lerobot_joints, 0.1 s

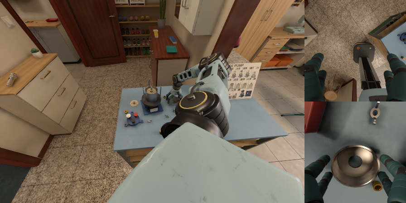R joints 51 90 -102 68 115 -44 -81, 261 -651 33, 0 0 -100, 67 74 0, 91, tips 19 -54 131, 19 53 131, -19 54 131, -19 -54 131. L joints 153 30 -128 82 -40 101 -51, 441 181 560, 0 0 -100, 0 -100 0, 112, tips 19 66 131, 19 -66 131, -19 -66 131, -19 66 131. Torso joints 800. Base. Head -57 50. Camera 96 -67 696, 35 -54 -77, -83 -55 0
{"right_j1.pos": 50.9, "right_j2.pos": 89.8, "right_j3.pos": -101.9, "right_j4.pos": 67.7, "right_j5.pos": 115.0, "right_j6.pos": -44.0, "right_j7.pos": -80.5, "right_grip.pos": 82, "right_thumb_x.pos": 18.6, "right_thumb_y.pos": -53.9, "right_thumb_z.pos": 131.4, "right_index_x.pos": 18.6, "right_index_y.pos": 53.4, "right_index_z.pos": 131.4, "right_middle_x.pos": -18.6, "right_middle_y.pos": 53.7, "right_middle_z.pos": 131.4, "right_ring_x.pos": -18.6, "right_ring_y.pos": -53.9, "right_ring_z.pos": 131.3, "left_j1.pos": 153.5, "left_j2.pos": 29.8, "left_j3.pos": -127.6, "left_j4.pos": 82.0, "left_j5.pos": -39.5, "left_j6.pos": 100.7, "left_j7.pos": -51.5, "left_grip.pos": 100, "left_thumb_x.pos": 18.6, "left_thumb_y.pos": 66.1, "left_thumb_z.pos": 131.0, "left_index_x.pos": 18.6, "left_index_y.pos": -66.1, "left_index_z.pos": 131.0, "left_middle_x.pos": -18.6, "left_middle_y.pos": -66.1, "left_middle_z.pos": 131.0, "left_ring_x.pos": -18.6, "left_ring_y.pos": 66.1, "left_ring_z.pos": 131.0, "t1.pos": 799.8, "forward.pos": 0.0, "left.pos": 0.0, "turn_left.pos": 0.0, "pan.pos": -56.6, "tilt.pos": 49.8}

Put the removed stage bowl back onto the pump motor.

{"right_j1.pos": 50.7, "right_j2.pos": 89.6, "right_j3.pos": -102.0, "right_j4.pos": 67.6, "right_j5.pos": 115.1, "right_j6.pos": -43.6, "right_j7.pos": -80.5, "right_grip.pos": 80, "right_thumb_x.pos": 18.6, "right_thumb_y.pos": -51.5, "right_thumb_z.pos": 131.4, "right_index_x.pos": 18.6, "right_index_y.pos": 51.1, "right_index_z.pos": 131.4, "right_middle_x.pos": -18.6, "right_middle_y.pos": 51.2, "right_middle_z.pos": 131.4, "right_ring_x.pos": -18.6, "right_ring_y.pos": -51.5, "right_ring_z.pos": 131.3, "left_j1.pos": 153.5, "left_j2.pos": 29.9, "left_j3.pos": -127.6, "left_j4.pos": 82.1, "left_j5.pos": -39.5, "left_j6.pos": 100.7, "left_j7.pos": -51.5, "left_grip.pos": 100, "left_thumb_x.pos": 18.6, "left_thumb_y.pos": 66.1, "left_thumb_z.pos": 131.0, "left_index_x.pos": 18.6, "left_index_y.pos": -66.1, "left_index_z.pos": 131.0, "left_middle_x.pos": -18.6, "left_middle_y.pos": -66.1, "left_middle_z.pos": 131.0, "left_ring_x.pos": -18.6, "left_ring_y.pos": 66.1, "left_ring_z.pos": 131.0, "t1.pos": 799.8, "forward.pos": 0.0, "left.pos": -0.1, "turn_left.pos": 0.0, "pan.pos": -56.6, "tilt.pos": 49.8}
